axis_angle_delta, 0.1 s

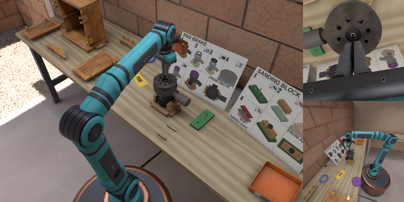R 507 32 250, 0 0 -100, 21 98 0, 5. Base. Camera -327 -559 1084, 54 45 -71, 60 -80 -5

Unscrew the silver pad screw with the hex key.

position: -0.1 0.2 -0.1; rotation: 0.00 0.01 1.00 34.3; gripper: 0.0
base: 0.0 0.0 0.0
